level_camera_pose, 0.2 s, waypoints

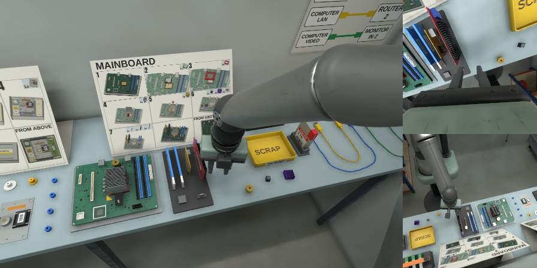R 84 569 339, 0 100 1, 100 1 -3, 32. Base. Camera 668, 5 78 63, 100 -6 0
R521642335500600501600501497032 B500500500

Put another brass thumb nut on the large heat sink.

R533645333500600500600500508032
